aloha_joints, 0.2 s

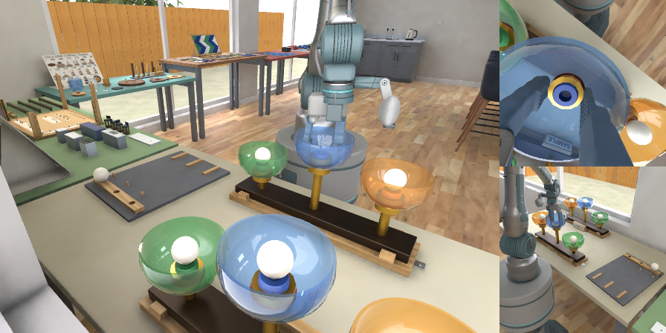R joints -53 7 124 5 48 9, 258 332 196, -4 4 -100, -66 75 6, 54. Torso joints 119. Base. Camera 737 805 484, -43 -79 -44, -88 47 1
[-0.932, 0.127, 2.167, 0.081, 0.836, 0.160, 0.60, 0.119, 0.000, 0.000, 0.000]

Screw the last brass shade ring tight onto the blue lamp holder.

[-0.926, 0.133, 2.161, 0.066, 0.798, 0.652, 0.50, 0.119, 0.000, 0.000, 0.000]
